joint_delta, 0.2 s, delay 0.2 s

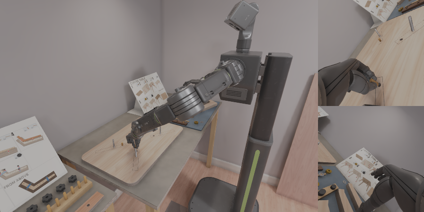R joints 84 93 -121 140 -24 -33 98, 419 -282 189, 50 15 -86, 82 25 52, 81, tips 13 -10 103, 18 89 104, 3 90 105, -11 90 102, -24 88 86. L joints 58 80 -95 98 85 -18 -9, 451 374 49, 0 1 -100, -90 43 0, 1, tips 12 -33 104, 20 -47 106, 5 -47 105, -8 -36 47, -19 -35 43. Torso joints 756. Base. Camera -43 958 605, 47 -79 -39, -86 -51 -1

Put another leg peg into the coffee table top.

R500500500500499500501500i500500500m500500500r500500500 L487486495481524519472499t500492497i499506498m501504498r500500500l500500500 B500500500
